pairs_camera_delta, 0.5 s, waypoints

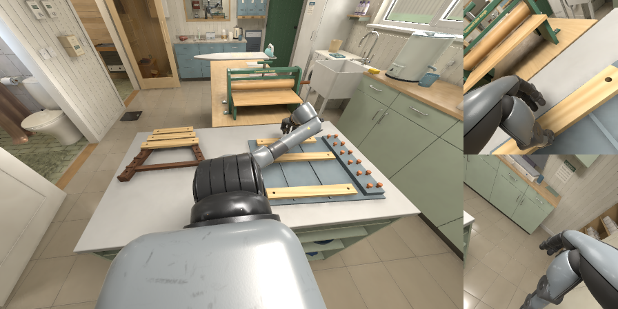R 540 236 114, 0 71 70, 99 -8 9, 96, tips 17 -13 122, 29 106 123, 6 107 125, -18 107 121. L 310 -106 847, 0 71 70, 6 70 -71, 45, tips 17 -16 124, 26 -78 125, 6 -78 125, -13 -40 67. Base. Head 83 45. Camera 587, 0 -71 -70

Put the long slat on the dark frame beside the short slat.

R: position x=+1 y=+0 z=+0 | L: position x=+0 y=+19 z=+17 rotation rx=+0.0 ry=-0.3 rz=-0.9 grip=-1 thumb thumb_x=+0 thumb_y=+0 thumb_z=+0 index index_x=+0 index_y=+0 index_z=+0 middle middle_x=+0 middle_y=+0 middle_z=+0 ring ring_x=+0 ring_y=+0 ring_z=+0 | base forward=+0 left=+0 turn_left=+0.0
